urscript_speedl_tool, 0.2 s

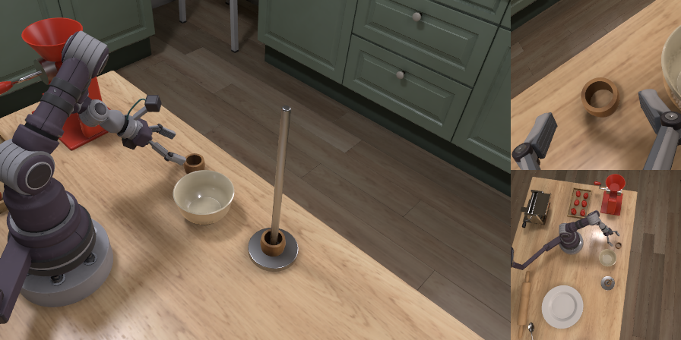R -147 670 751, 70 66 27, 36 0 -93, 74. Camera 747, 2 70 72, 100 -3 0

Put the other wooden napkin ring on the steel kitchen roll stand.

speedl(in_tool([-0.013, -0.001, 0.045, 0.00, 0.00, 0.00]), a=5)
rq_move(50)
